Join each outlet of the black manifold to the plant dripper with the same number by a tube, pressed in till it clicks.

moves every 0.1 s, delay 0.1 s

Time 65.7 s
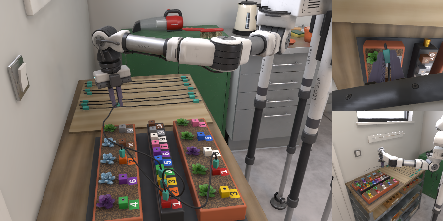C529 R454617476506600495594496533011e538565455

R531469465491515502500e534482480
R534475462491514502500
R535480460491514502500
R537485459491515502500
R537489458491515502500
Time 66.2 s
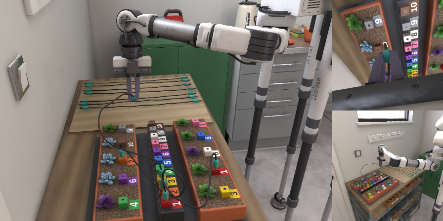C529 R472604456497597478600505506011e560557444

R538492457491515501500
R537494458491515501500
R538496458491515502500
R538497458492514502500e557506493
R538499457492514502500
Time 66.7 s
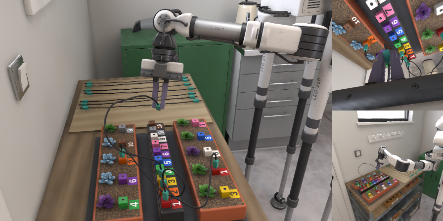C529 R491601433485592465597507478011e589556438

R537500458491515502500
R537501458491515502500
R538502459491515502500
R538504458491515503500
R537505459491515503500
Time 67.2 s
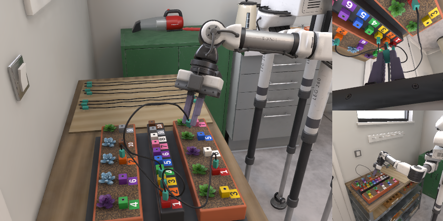C529 R509601413471586457588506454011e613560439

R536510461491515502500
R534516463491514502500e543529516
R529526468491514502500
R522535475492514502500
R514539484493512502500
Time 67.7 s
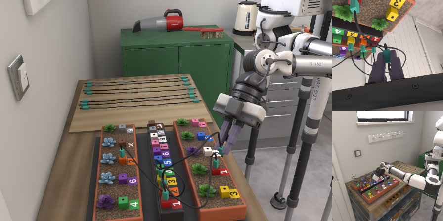C529 R526610394455577454573501432011e637573447

R508537491495508501500
R503528496497505501500
R501517499
R501507500
hold
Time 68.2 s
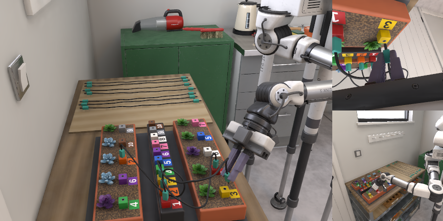C529 R528624390448572454565498424011e643585451

hold
hold
hold
hold
hold
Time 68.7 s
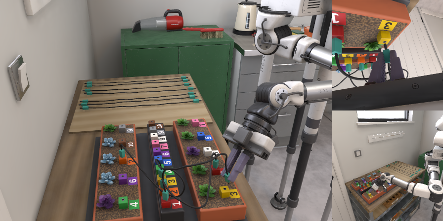C529 R528624390448572454565498424011e643585451

hold
R500501500
R499503500
R499505499
R499507499
R500510500500500499500
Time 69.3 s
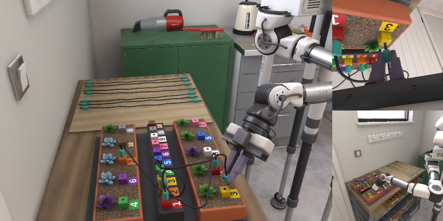C529 R528626390448572454565498424011e643586451

R500515500501500499500
R500520500502500498500
R500527500503500497500e496512499
R500533500
R500535499
